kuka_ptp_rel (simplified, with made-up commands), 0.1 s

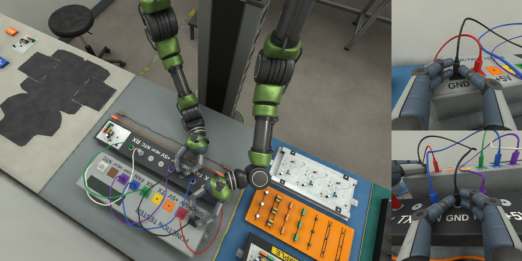R joints -54 4 48 18 37 79, 479 108 53, 100 5 -7, 5 -100 -1, 7, tips 0 -11 143, 12 13 147, -12 13 147. L joints 21 1 64 92 -72 -24, 595 222 103, 97 -21 -8, -22 -97 -5, 7, tips 0 11 143, 12 -14 147, -12 -13 146. Torso joints 738. Base. Camera 612 238 796, -37 -21 -91, -47 88 -1

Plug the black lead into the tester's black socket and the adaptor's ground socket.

R: PTP_REL {A1 -0.25, A2 -0.44, A3 0.99, A4 0.63, A5 -0.43, A6 -0.60}
R: GRIP(11.2)
R: SET_thumb({thumb_x 0.0, thumb_y -1.6, thumb_z 0.2})
R: SET_index({index_x 0.0, index_y 1.8, index_z 0.2})
R: SET_middle({middle_x 0.0, middle_y 1.6, middle_z 0.2})
L: PTP_REL {A1 0.13, A2 -0.42, A3 0.88, A4 -0.20, A5 -0.10, A6 0.46}
L: GRIP(10.4)
L: SET_thumb({thumb_x 0.0, thumb_y 1.9, thumb_z 0.3})
L: SET_index({index_x 0.0, index_y -1.7, index_z 0.2})
L: SET_middle({middle_x 0.0, middle_y -1.5, middle_z 0.2})
